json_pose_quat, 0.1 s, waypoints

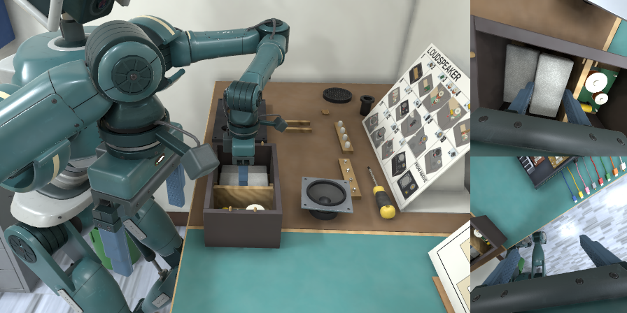R 382 -313 309, 0 0 -100, 0 -100 0, 110. L 336 114 68, 1 -1 -100, 36 -93 2, 54. Base. Camera 606 -600 656, -31 76 -57, 93 38 0
{"right": {"position": [0.382, -0.313, 0.309], "rotation": [0.002, -1.000, 0.000, 0.001], "gripper": 0.110}, "left": {"position": [0.336, 0.114, 0.068], "rotation": [0.008, 0.983, 0.181, 0.004], "gripper": 0.054}, "base": [0.000, 0.000, 0.000]}

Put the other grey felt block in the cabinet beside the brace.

{"right": {"position": [0.382, -0.312, 0.309], "rotation": [0.000, -1.000, 0.000, 0.000]}, "left": {"position": [0.336, 0.114, 0.061], "rotation": [0.007, 0.984, 0.176, 0.000], "gripper": 0.044}}
